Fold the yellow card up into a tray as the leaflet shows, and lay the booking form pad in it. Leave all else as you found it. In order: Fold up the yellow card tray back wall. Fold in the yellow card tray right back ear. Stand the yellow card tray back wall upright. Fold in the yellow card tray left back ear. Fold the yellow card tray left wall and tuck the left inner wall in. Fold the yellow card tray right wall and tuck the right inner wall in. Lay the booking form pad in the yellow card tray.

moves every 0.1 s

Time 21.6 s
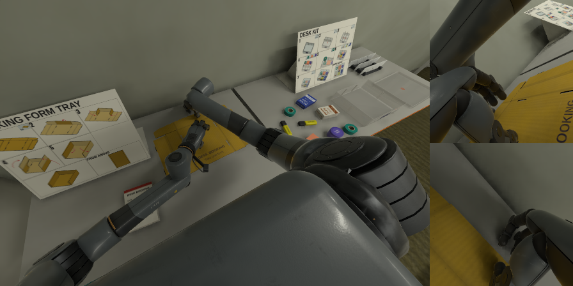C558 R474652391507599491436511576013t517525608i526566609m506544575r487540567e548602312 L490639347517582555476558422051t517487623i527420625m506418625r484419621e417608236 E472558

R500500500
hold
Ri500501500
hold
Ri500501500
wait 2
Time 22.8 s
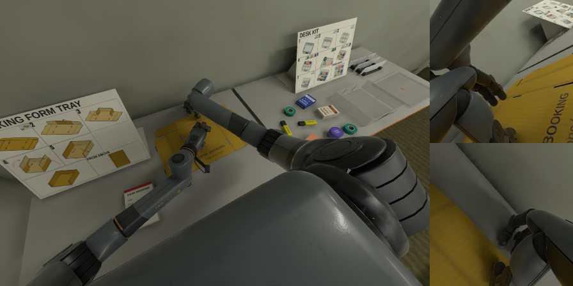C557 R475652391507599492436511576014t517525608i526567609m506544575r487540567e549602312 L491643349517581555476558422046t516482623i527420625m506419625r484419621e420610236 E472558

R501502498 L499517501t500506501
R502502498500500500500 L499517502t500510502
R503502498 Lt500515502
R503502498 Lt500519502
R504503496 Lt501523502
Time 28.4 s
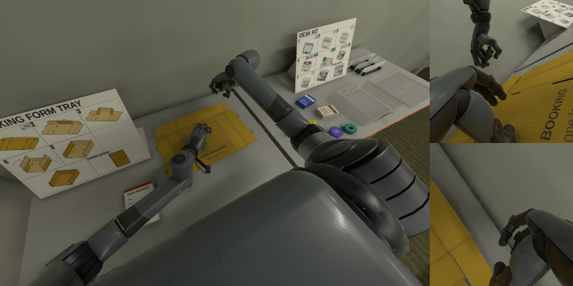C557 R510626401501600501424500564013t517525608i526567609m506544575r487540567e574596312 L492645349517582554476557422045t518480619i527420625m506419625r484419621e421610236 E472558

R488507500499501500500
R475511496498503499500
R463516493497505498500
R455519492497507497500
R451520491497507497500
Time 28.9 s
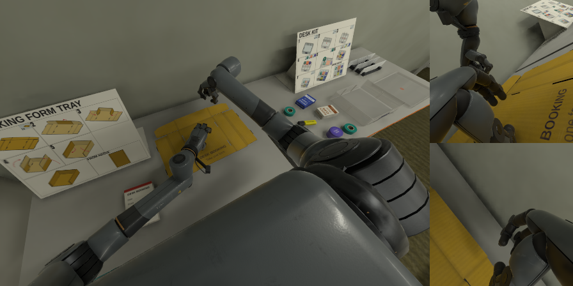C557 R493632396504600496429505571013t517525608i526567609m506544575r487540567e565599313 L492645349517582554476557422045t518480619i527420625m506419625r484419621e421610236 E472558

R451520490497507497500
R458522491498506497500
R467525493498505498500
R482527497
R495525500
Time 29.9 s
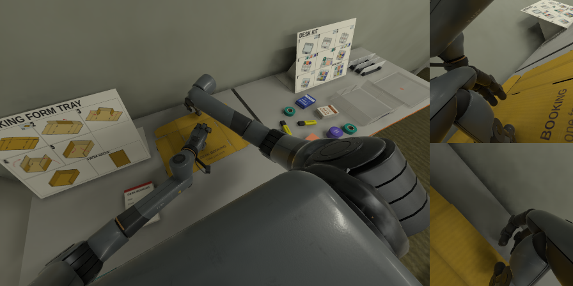C557 R476646391507599493436510576013t517525608i526567609m506544575r487540567e551602313 L492645349518582554476557422044t518480619i527420625m506419625r484419621e421610236 E472558

R501506501
R503509498
R504508495
R505504493
R505500493
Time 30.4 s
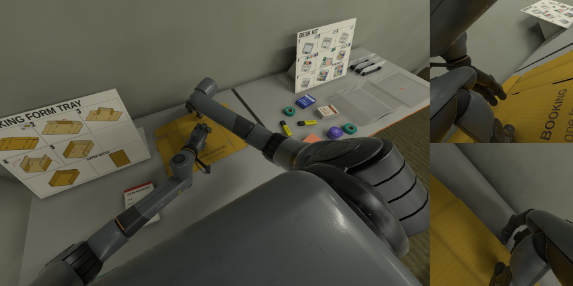C557 R478648388507600493436510576015t517525608i526570609m506544575r487540567e553604310 L492645348518582554476557422044t518480619i527420625m506419625r484419621e421610236 E472558

R506498491
R507496489i500496499
R507493490i500496499
R507493489i500495499
R508495487
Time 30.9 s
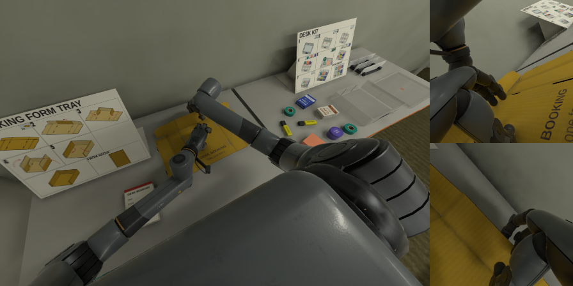C557 R481643381506600493436510576015t517525608i526571610m506544575r487540567e558606306 L492645348518582554476557421044t518480619i527420625m506419625r484419621e421610236 E472558

R509497486i500493498
R509500485
R509504486i499492497
R508505488
R504504495
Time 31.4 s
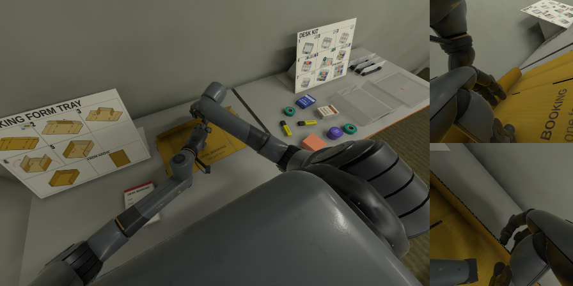C557 R485642373507600493436510576014t517525608i526568609m506544575r487540567e564608301 L492645348518582554476557422044t518480619i527420625m506419625r484419621e421610236 E472558

R500500503 Lt495519501
R495492512i500494498
R492484519i500496498
R496480525500499500500i500497499 L495513504
R506480529501497501500i500499499
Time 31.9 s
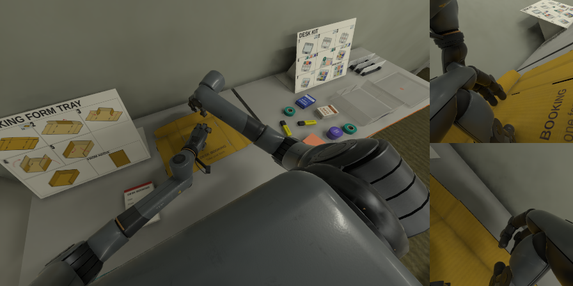C557 R484636380507599493436510576011t517526608i525563607m506544575r487540567e561605307 L492645348518582554476557422044t518480619i527420625m506419625r484419621e421610236 E472558

R524483531502495502500i500503501 Lt496520501
R541488531502493503500i500504502
R549491530503492504500i500504502
R548491530503492504500
R539493525502494502500
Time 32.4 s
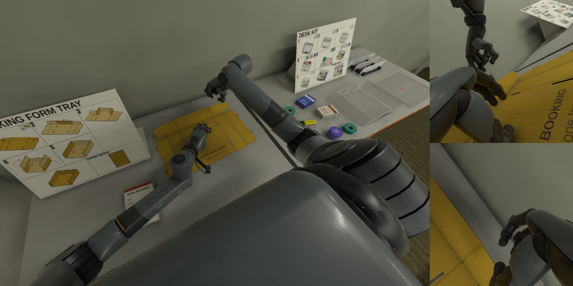C557 R506627396501600499425502567013t517525608i526567609m506544575r487540567e571599310 L492645348517582554476557422044t518480619i527420625m506419625r484419621e421610236 E472558

R528496519502496502500 Lt497520501
R515499512501498501500
hold
hold
hold
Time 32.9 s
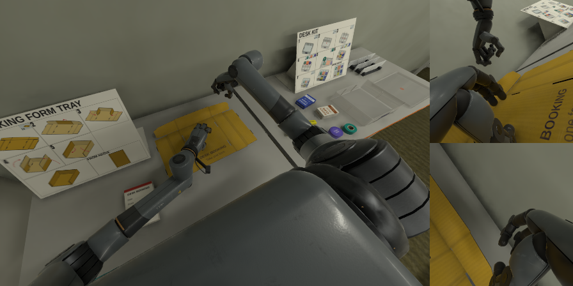C557 R512626400500600500424500564013t517525608i526567609m506544575r487540567e575596311 L492645348517582554476557422044t518480619i527420625m506419625r484419621e421610236 E472558

Rt500499501i500501502
Rt499494508i501509510m500501511r500499505
Rt499480515i502524515m500510531r500501524
Rt500470514i503531512m500538546r499527549
Rt501469506i502525504m500559536r496555548
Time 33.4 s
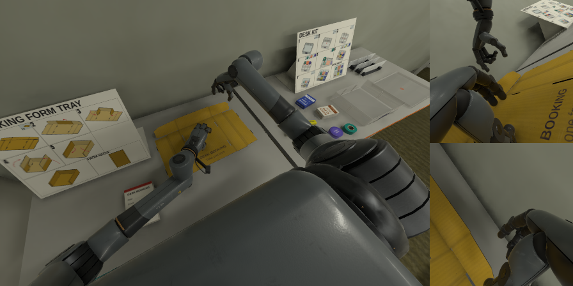C557 R512626399500600500424500564064t516501624i528597625m506566617r487551607e575596311 L492645348517582554476557422044t518480619i527420625m506419625r484419621e421610236 E472558

Rm500552516r495563527
Rt500491498i501506498m500527502r497536507
Rm500510499r498517498
Rr499507498
R502503502t500505501i499491501m500494499r500499498 L496505504
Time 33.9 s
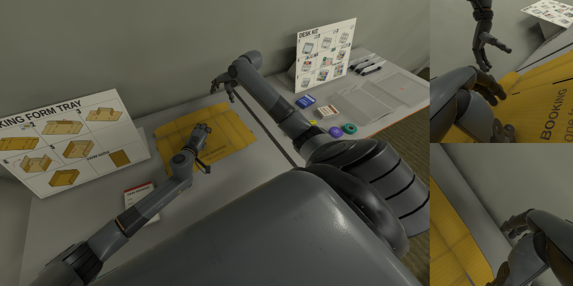C557 R512626399500600500424500564096t517487622i529605623m506607625r482605621e575596310 L492645348517582554476557421044t518480619i527420625m506419625r484419621e421610236 E472558

R506504501t500511502i498485502m500488500r501490499 L497492503e495497502
R508503500500499500500t500511501i499485501m500488500r501488500 L497478503501498500500e488492507
R509501498t500512500i499488500m500487500r501488500 L497468503499496500500t498511500
R509500496500499500500t500511500i499489500m500488500r501488500 L492469509494492499500t501496502
R510501496t500513500i500496500m500489500r501489500 L484480519487486499500t502490503
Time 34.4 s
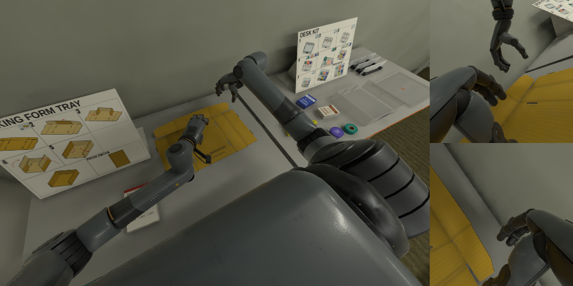C557 R517626398500600500423500563063t517505623i527583625m506586624r484586621e578596308 L489632351513586550484552416060t515496621i527420625m506419625r484419621e416605241 E472558

R512503498t500507500i500496500m500495500r500495500 L478489526483481499500t502490503
R514504498499499500500t500505500m500496500r500497500 L475492527482480499500
R516504496t500503500i500497500m500499500 L475492527482480498500e514485532
R517502495500499500500t500513499i499492499m500495499 L475492527482479498500t500498500e517482534
R517503494500498500500t500502500i500498500m500499500 L475492526483479499500t500499500
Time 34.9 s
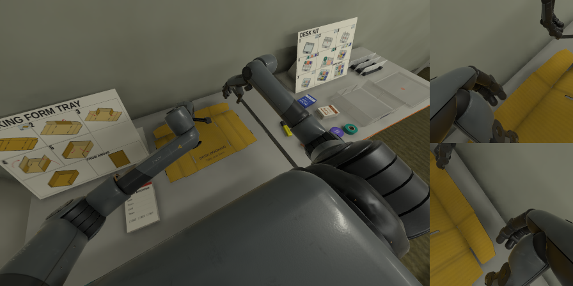C558 R525628396500600500422500562044t517517623i526577624m506580624r484581621e583596304 L475629365503598521520520404052t517488624i527420625m506419625r484419621e422597258 E472558

R517503495t500498500i500502500 L475493526483480499500
R515503496500499500500 L477499525484482499500
R513502497m500501500 L480506521487485499500
R510502497 L486514514491489499500
R509501497 L492522507495494500500
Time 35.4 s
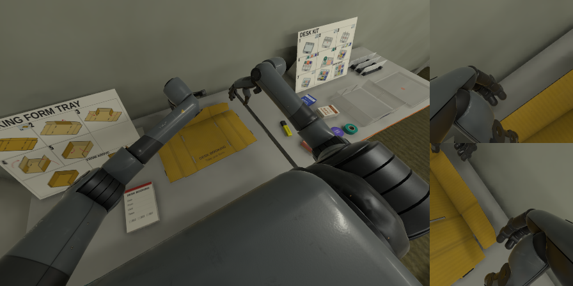C558 R532629393500600500421500561051t517513623i527581625m506581624r484581621e587596300 L465632375503600496546495411052t517488624i527420625m506419625r484419621e434587272 E472558

R509501497500499499500 L496526502
R509501497 L499527501
R507501498 L499521500
R503501499 L500510499
hold
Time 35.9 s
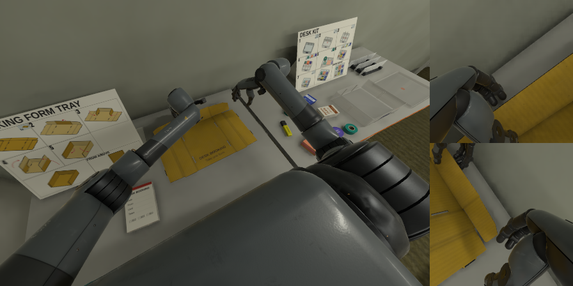C558 R536630393501600500420500560051t517513623i527581625m506581624r484581621e589595298 L464642375502600496547495412052t517488624i527420625m506419625r484419621e438588272 E472558

hold
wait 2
R500499499
R500498498
R501498498 L500500500
hold
